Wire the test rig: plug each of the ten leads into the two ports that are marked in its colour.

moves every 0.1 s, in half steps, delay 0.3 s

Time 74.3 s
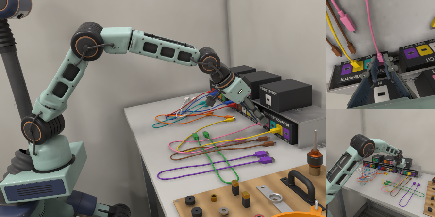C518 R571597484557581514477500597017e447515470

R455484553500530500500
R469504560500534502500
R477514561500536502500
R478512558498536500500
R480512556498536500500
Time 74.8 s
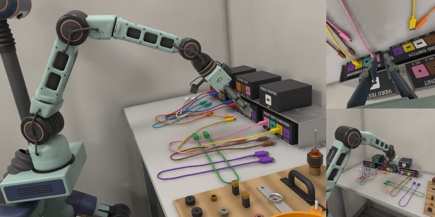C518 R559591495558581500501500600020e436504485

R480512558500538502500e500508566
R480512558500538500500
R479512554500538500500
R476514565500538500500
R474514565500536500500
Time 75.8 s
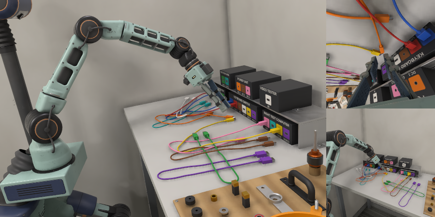C518 R548597526548581465558501581020e437511520

hold
R502516500500506500500
R506532499500512500500
R509538496500510500500
R512530491
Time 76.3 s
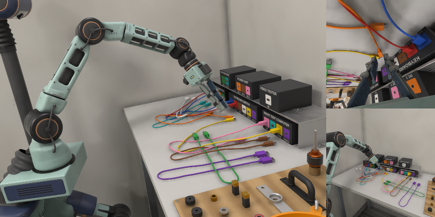C518 R548600527546581463561501579020e438512522

R513516487
R515506486
R510500492
hold
hold
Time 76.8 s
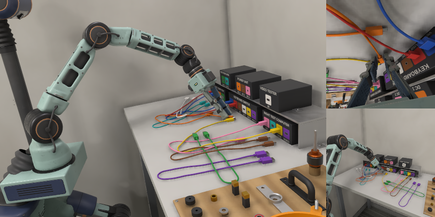C518 R551605524545581462564501577020e442516523

hold
hold
R500500500500500500480
hold
hold
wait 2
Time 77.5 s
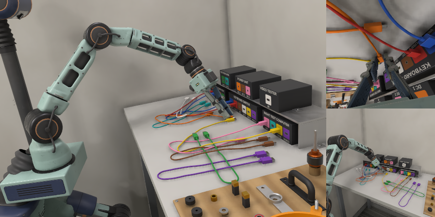C518 R552605524545581462564501577011e443517523

hold
hold
hold
R497472507500496500500
R493446516500492500500
R486442538500480500500
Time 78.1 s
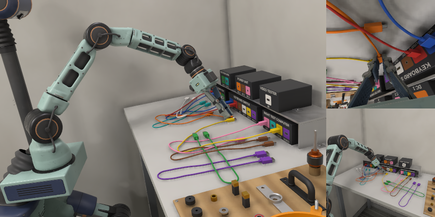C518 R552605524545581462564501577011e443517523

R481458560500470500500
R477474569500464500500
R476488565500464502500
R479498562500462502500
R479500560500462500500
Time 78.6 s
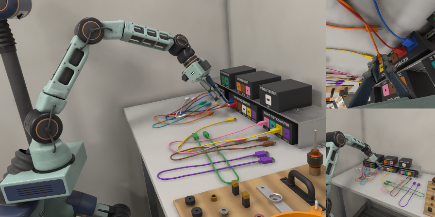C518 R548593535552581472546501589011e435510520

R480502556502464500500
R480504558502464500500
R480506558500462500500
R479510560500462502500
R476512567500462502500
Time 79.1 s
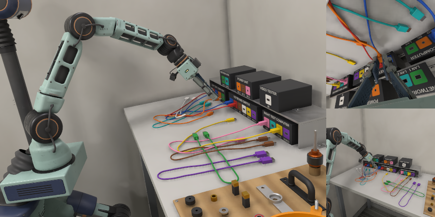C518 R543593552558581492513501599011e430505517

R475516571500466500500
R473522572502474500500
R479524562502482502500
R496516538
R512506516
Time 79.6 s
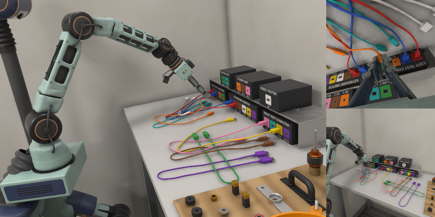C518 R537597570558581511481501598011e430505516

R513500503
R504500501500500500500
R500500500
hold
hold
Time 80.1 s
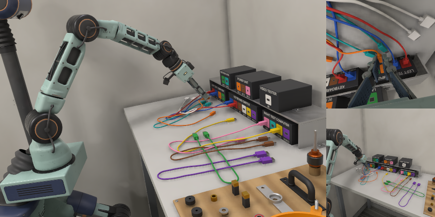C518 R537599575557581513477500597011e433507518

hold
hold
hold
hold
hold
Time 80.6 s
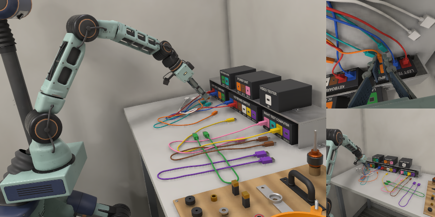C518 R537599575557581513477500597011e433507518

hold
R524498507
R548498514
R548502512
R532500507
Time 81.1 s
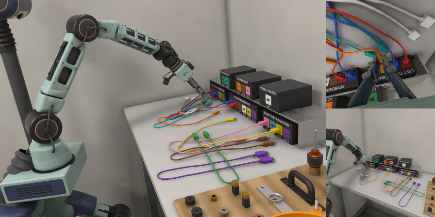C518 R541599576556581513477500597011e434508518

R522498507
R520500506
R513500501500500498500
hold
hold
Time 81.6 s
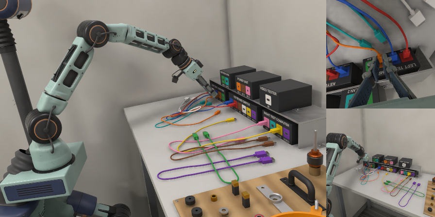C518 R548599578556582513477500597011e441514520

hold
hold
hold
R513500503
R520500506
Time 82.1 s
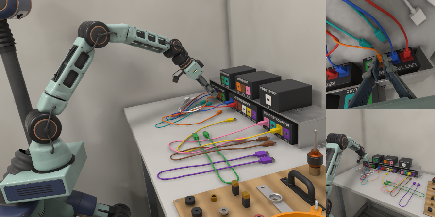C518 R548599578556582513477501597011e441514520

R524500507
R528500506
R526500506
hold
hold
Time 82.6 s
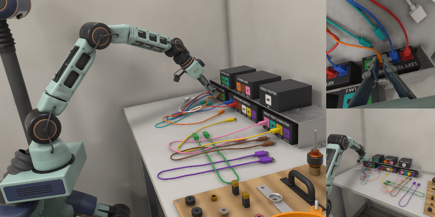C518 R550599578555582512477501597011e443516521

hold
hold
hold
hold
hold
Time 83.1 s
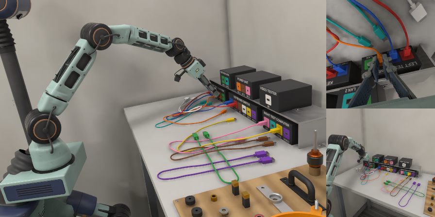C518 R550599578555582512477501597011e443516521

hold
hold
hold
hold
hold
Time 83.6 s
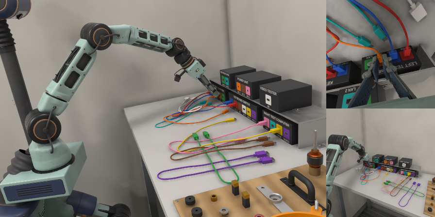C518 R550599578555583512477501597011e443516521

R511500502
R502500500503498495510
R500500500502500498506
R500500500502500498500
hold
R499496496
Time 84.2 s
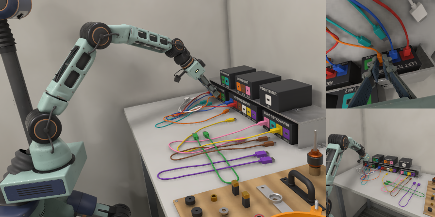C518 R550599578556582513477500597017e442515521

R494478491
R486464476500500500507
R490470445
R497488415
R500500400500502502500
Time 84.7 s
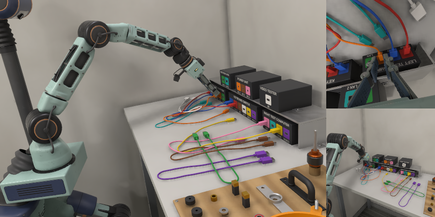C518 R548595576557581513477500597017e439512518

R500502400
R501504397498502500500
R501504397498502500500
R500506400
R501508397500502500500
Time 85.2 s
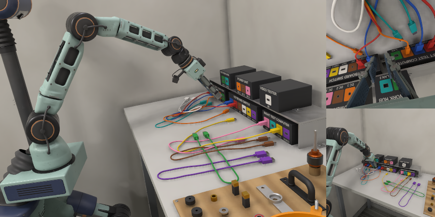C518 R548594550557581513478500598024e434504505

R502510401500502500500
R503514403e497496449
R502512420500502500500e499498457
R500508438e497498470
R500502471e499500486
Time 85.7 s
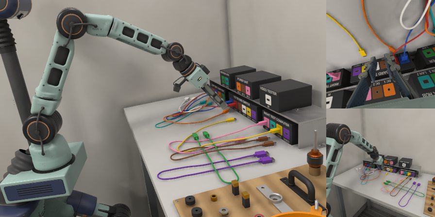C518 R548596523557581512479500598024e432501492

R500502490
hold
hold
R507512503498506502500
R513524505500512502500
R514530507500508500500
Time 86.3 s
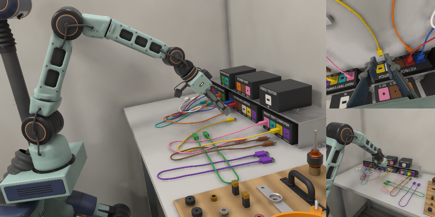C518 R548597515557581512480500598024e431501487

R511526504500504498500
R508522500
R506516501
hold
hold
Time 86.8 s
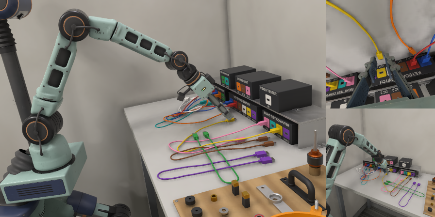C518 R551604516558581508486500599024e436504492

hold
R500500500500500500476
hold
hold
hold
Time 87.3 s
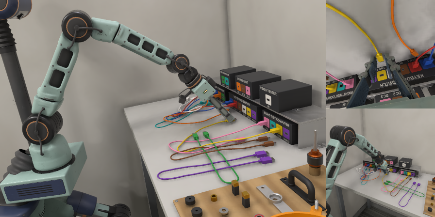C518 R551605516558581508486500599018e436504492

hold
hold
R500488498500496500500
R501466496500492500500
R503460487500490500500
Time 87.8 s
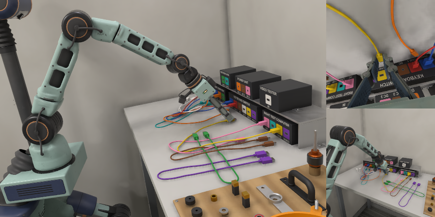C518 R551605516558581508485500599015e436504492

R510480473500488500500
R512496473
R507500484500496500500
hold
R500500500500500500500
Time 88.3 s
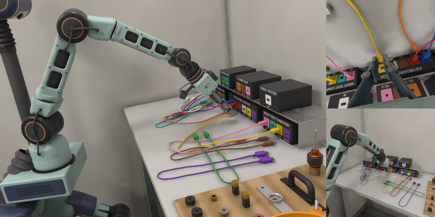C518 R553599511557581513477500597015e435504484

hold
R513500505
R537500510
R548500512
R539500510
R528500508
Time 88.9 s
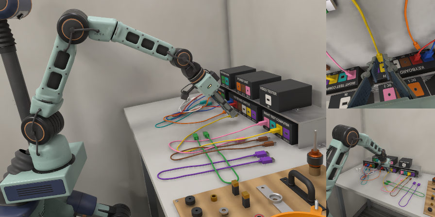C518 R555599511557581513477500597015e439506484

R526500506
R524500505
R526498506
R528500508
R526500506
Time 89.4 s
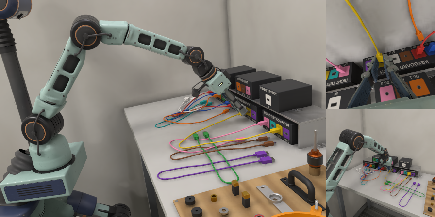C518 R563599513556582513477500597015e445510485

hold
hold
R509500502
R500500500503500495510
R500500500501500496506
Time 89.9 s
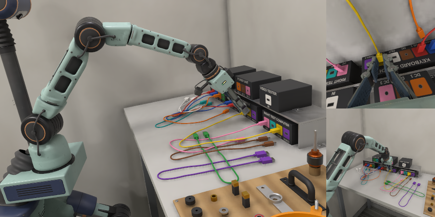C518 R565599514555583513477500597015e447512486

hold
hold
R498496498
R492478490
R488462472
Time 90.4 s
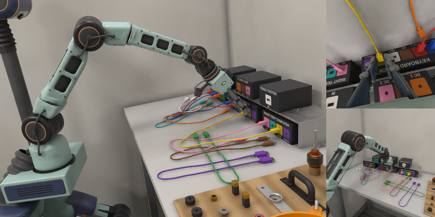C518 R565599514556581513477500597021e446511485

R490472437500504500500
R497494406500508500500
R502504393500510500500
R504504390500512500500
R502506393500514500500
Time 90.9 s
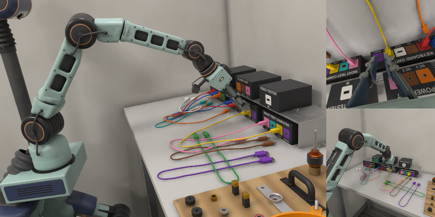C518 R563594498557581511481500598021e441508480

R502508393500514500500
R502506393500512500500
R503508397500510500500
R503512413500508500500
R502514436
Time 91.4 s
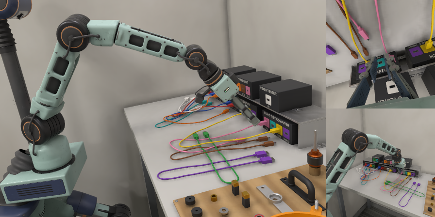C518 R563595469558581505492500600021e440509470

R501510469500502500500
R500502490
R500500500
hold
hold
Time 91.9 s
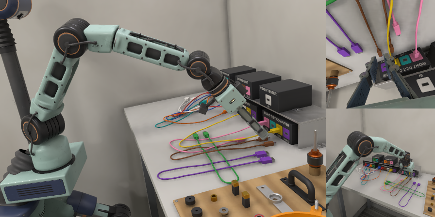C518 R563598457558581503495499600021e440511464

hold
R506512501498504500500
R515524501500506500500
R515530503500504500500
R512526499
R509518502
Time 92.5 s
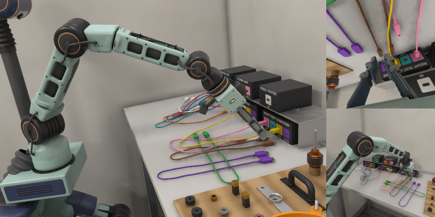C518 R565600458558581502497500600021e442513465

R506514501
R502508500
hold
hold
R500500500500500500479
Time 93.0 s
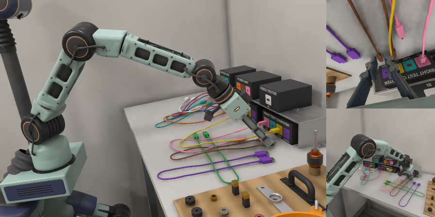C518 R567605458558581501498500600021e445515465

hold
hold
hold
hold
hold
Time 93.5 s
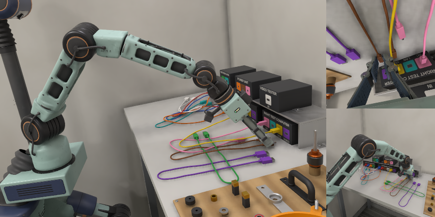C518 R567605458558581501498500600011e445515465

R498496498
R485476499
R473456506
R469446534500498500500e462466513
R473448563500494500500
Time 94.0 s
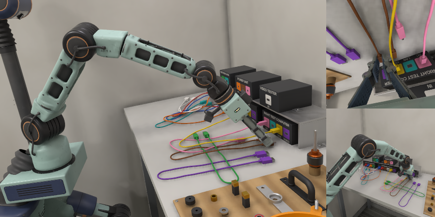C518 R566603457558581501498500600011e444514465

R474468586500492502500
R475490598500490502500
R474502604500490500500
R474502602500490500500
R475504600500488502500
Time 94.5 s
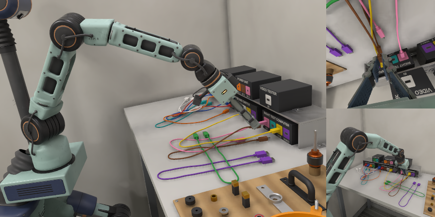C518 R559593472558581504494500600011e435506472

R475504600500488502500
R473504600502490500500
R474504602502490500500
R475510600500490500500
R475516598500492500500
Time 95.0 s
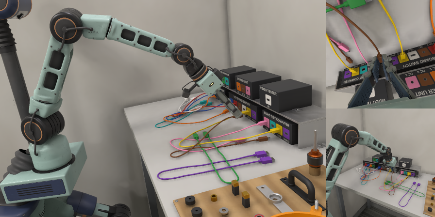C518 R552594503557581510483500599011e432502482

R478522583500494500500
R484524565
R500518537
R514506517
R513500503
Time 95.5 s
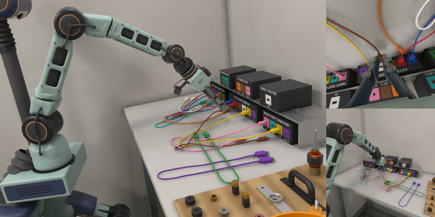C518 R546598525557581513477500597011e432502492

hold
hold
hold
R526498506
R550496513
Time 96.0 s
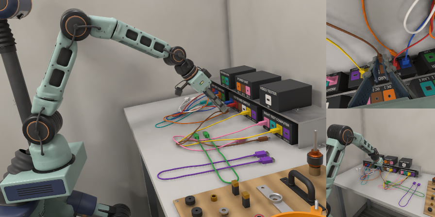C518 R548600528556581513477500597011e434503493

R548500512
R532500507
R524498505
R520500506
R511500504
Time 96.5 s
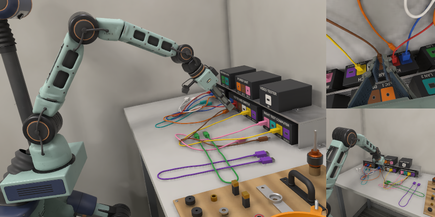C518 R557599530556582513477500597011e441508494

R509498502
hold
hold
R513500503
R520500506
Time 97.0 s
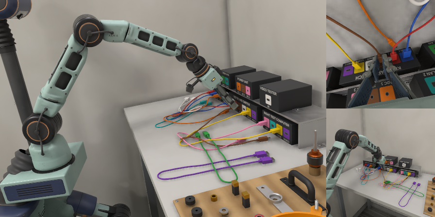C518 R559599531556582513477500597011e443509495

R526500506
R528500508
R526500506
hold
hold
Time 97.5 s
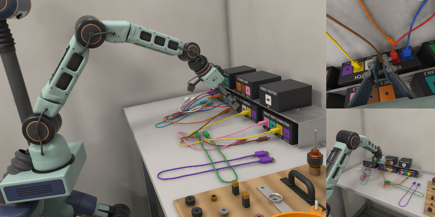C518 R561599531554583513477500597011e445511495

R511500504
R502500500503500493510
R500500500501500496506
hold
hold
R496496499
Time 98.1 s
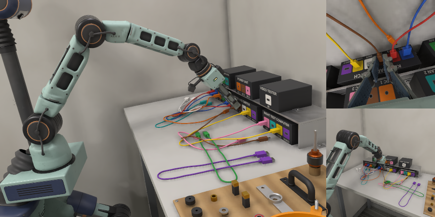C518 R561599531556582513477500597020e444510495

R487480499498496502500
R477466497497492507500
R470472496494486518500
R467490499487480525496
R467502499486478530500
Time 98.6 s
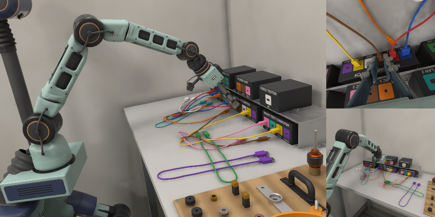C518 R558595531554583514474501597017e442508494

R469506501488478529500
R471506498488476527500
R469506501488476527500
R466506502488478527500
R467508499487480525500
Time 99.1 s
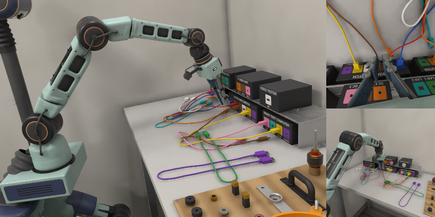C518 R550594531529595512455502589013e448513492

R477504499493488516500
hold
hold
hold
R500518502498496500500
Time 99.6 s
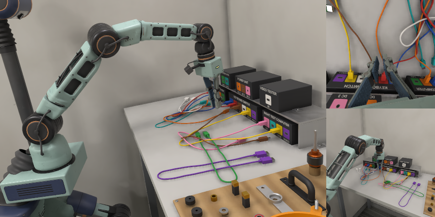C518 R543595531511599508443499582013e454518494

R500534502498492500500
R502542500500494500500e510510490
R502538498
R500528500
R498516502
